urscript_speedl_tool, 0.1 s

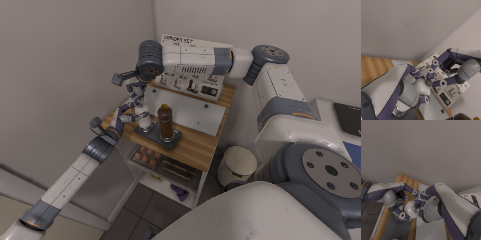R -163 376 455, 1 100 0, -73 1 69, 9, tips 16 35 124, 24 59 126, 6 58 124, -10 40 66, -21 39 59. L -168 421 455, 82 9 57, 57 1 -82, 45, tips 16 -14 124, 24 -72 126, 7 -77 125, -10 -43 56, -22 -42 51. Base. Head -37 47. Camera 1416, 0 73 68, 100 0 0

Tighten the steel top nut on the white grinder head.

speedl(in_tool([-0.007, -0.007, 0.000, 0.01, -0.01, -1.69]), a=5) # right
rq_move(230) # right
set_thumb([0.000, 0.000, 0.000]) # right
set_index([0.000, 0.000, 0.000]) # right
set_middle([0.000, 0.000, 0.000]) # right
set_ring([0.000, 0.000, 0.000]) # right
set_little([0.000, 0.000, 0.000]) # right
speedl(in_tool([0.000, 0.000, 0.000, 0.00, 0.00, 0.00]), a=5) # left
rq_move(175) # left
set_thumb([0.000, 0.000, 0.000]) # left
set_index([0.000, 0.000, 0.000]) # left
set_middle([0.000, 0.000, 0.000]) # left
set_ring([0.000, 0.000, 0.000]) # left
set_little([0.000, 0.000, 0.000]) # left
set_base([0.000, 0.000, 0.00])
set_head([0.00, 0.00])
